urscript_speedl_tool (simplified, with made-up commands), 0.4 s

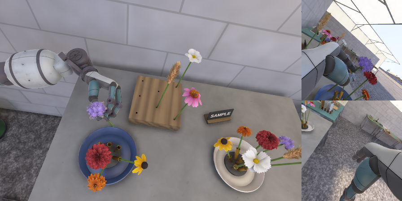R -148 297 -277, 0 100 0, 95 0 -31, 119, tips 21 -14 152, 30 130 154, 6 130 155. L -84 508 244, 7 20 -98, -96 29 -1, 1, tips 22 -46 153, 30 -67 154, 6 -67 154. Base. Camera 1567, 12 85 52, 99 -14 0

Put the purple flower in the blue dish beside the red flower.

right: speedl(in_tool([0.000, 0.000, 0.000, 0.00, 0.00, 0.00]), a=5)
right: rq_move(0)
right: set_thumb([0.000, 0.000, 0.000])
right: set_index([0.000, 0.000, 0.000])
right: set_middle([0.000, 0.000, 0.000])
left: speedl(in_tool([0.071, 0.172, 0.147, -0.37, -0.08, 0.61]), a=5)
left: rq_move(255)
left: set_thumb([0.000, 0.000, 0.000])
left: set_index([0.000, 0.000, 0.000])
left: set_middle([0.000, 0.000, 0.000])
set_base([0.000, 0.000, 0.000])
